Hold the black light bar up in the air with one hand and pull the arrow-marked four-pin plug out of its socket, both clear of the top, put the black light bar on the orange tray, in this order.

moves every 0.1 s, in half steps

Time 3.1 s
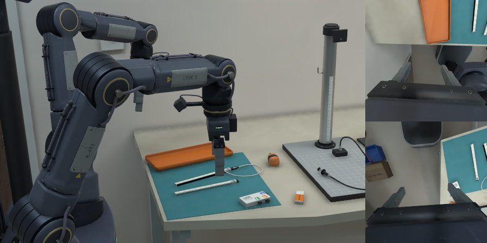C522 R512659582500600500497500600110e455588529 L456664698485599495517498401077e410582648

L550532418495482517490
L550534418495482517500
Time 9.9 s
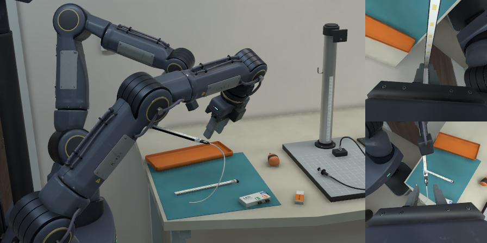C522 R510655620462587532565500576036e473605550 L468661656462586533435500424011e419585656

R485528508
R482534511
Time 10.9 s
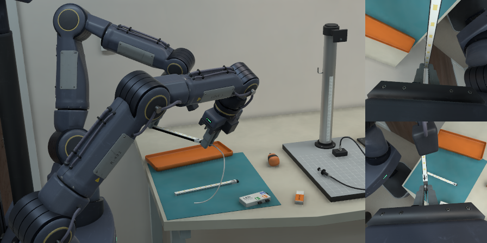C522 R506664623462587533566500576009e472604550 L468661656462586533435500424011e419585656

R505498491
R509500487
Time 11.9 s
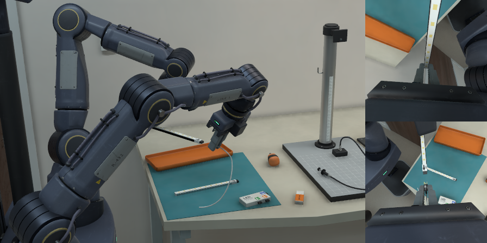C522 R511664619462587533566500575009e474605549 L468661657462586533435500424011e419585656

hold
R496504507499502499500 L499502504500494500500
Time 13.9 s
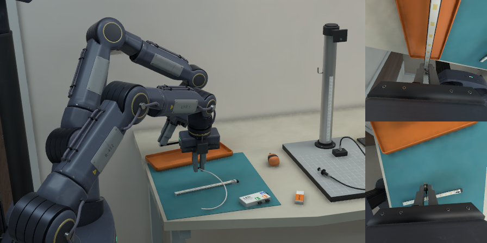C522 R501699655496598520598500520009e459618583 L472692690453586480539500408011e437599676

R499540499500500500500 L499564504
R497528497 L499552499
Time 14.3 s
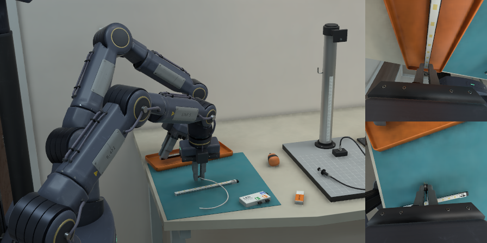C522 R501706655496598520598500520009e459620584 L473703690454586480540500408011e441604680

R499512499500500500521 L499518499500500500519
R499506499 L497510497
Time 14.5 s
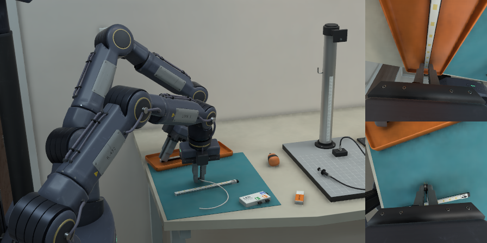C522 R501707655496598520598500520009e460621584 L473705690453586480540500408013e442605680

hold
hold
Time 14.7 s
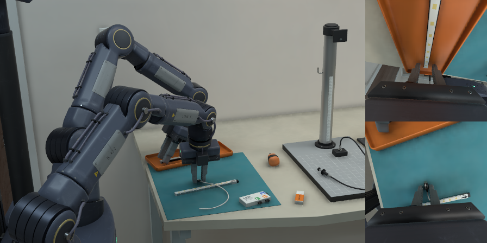C522 R501707655496598520598500520023e460621584 L472705690453586480540500408030e442606680

hold
hold
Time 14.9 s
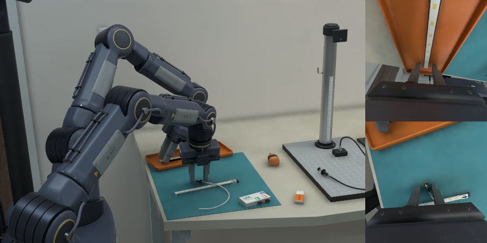C522 R501707655496598520598500520030e460621584 L472705690453586480540500408030e442606680

hold
hold
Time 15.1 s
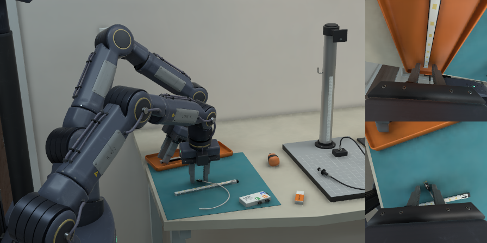C522 R501707655496598520598500520030e460621584 L472705690453586480540500408030e442606680

R500484497 L499482499
R498466496 L499464499
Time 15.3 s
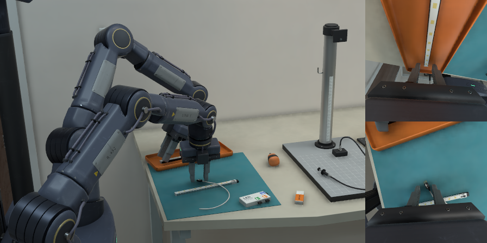C522 R501705655496598520598500520030e460621584 L473703690453586480540500408030e442605680

R496446496 L496446499
R491434495 L493434502
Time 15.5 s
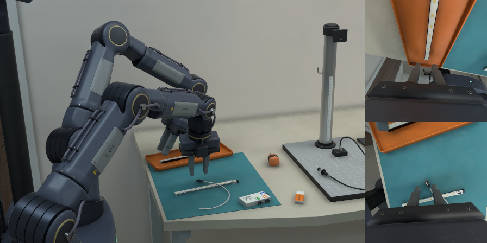C522 R501698655496598520598500520030e459618583 L472696690454586480540500408030e440602678

R485424489 L485424508
R477420484 L475422513
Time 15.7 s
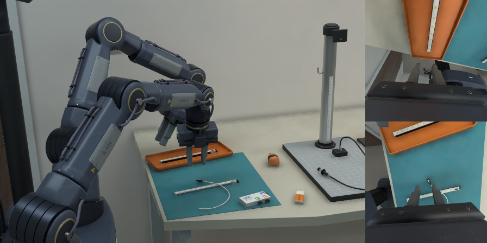C522 R499690654496598520598500520030e457614581 L470688692454586480540500408030e437599675

R472426480 L471426514
R473440479 L472438513
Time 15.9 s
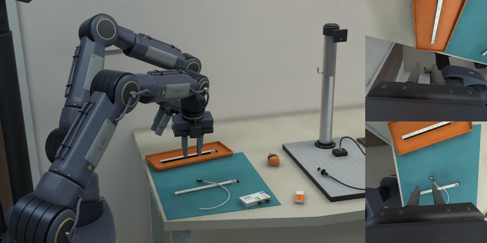C522 R496683652496598520598500520030e454609578 L467680693454586480540500408030e433596673

R479454484 L479454511
R485470489 L486470506
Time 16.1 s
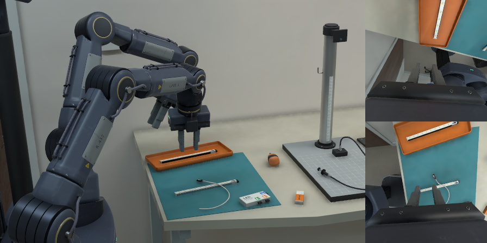C522 R494678650496598520598500520030e452606576 L465676695454586480540500408030e430594671

R493484493 L492484503
hold
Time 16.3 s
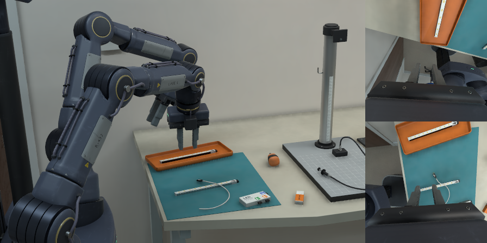C522 R493677650496598520598500520030e451605575 L465675695454586480540500408030e430594670

R499498499
hold
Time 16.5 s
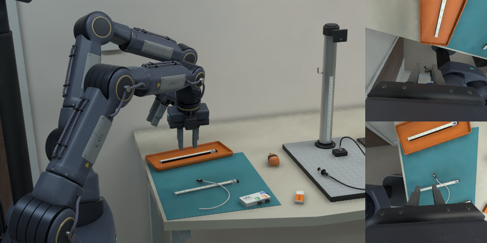C522 R494677650496598520598500520030e451605575 L465675695454586480540500408030e430594670

hold
hold
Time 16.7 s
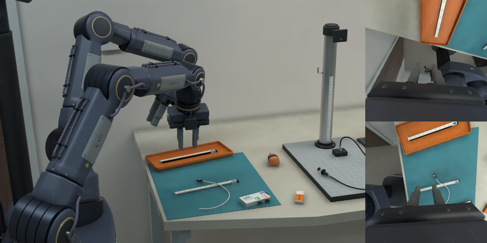C522 R494677650496598520598500520030e451605575 L465675695453586480540500408030e430594670

hold
hold
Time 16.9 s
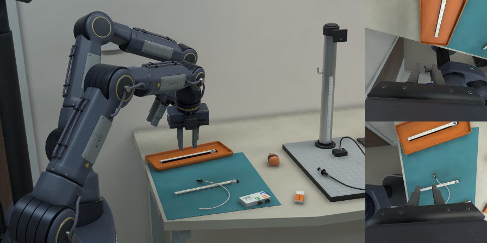C522 R494677650496598520598500520030e451605575 L465675695453586480540500408030e430594670

hold
hold
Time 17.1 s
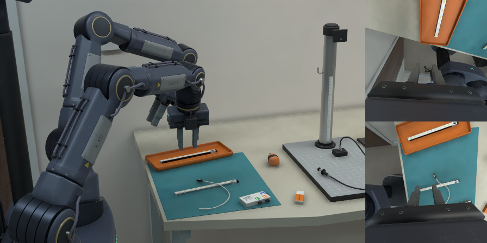C522 R494677650496598520598500520030e451605575 L465675695453586480540500408030e430594670

done
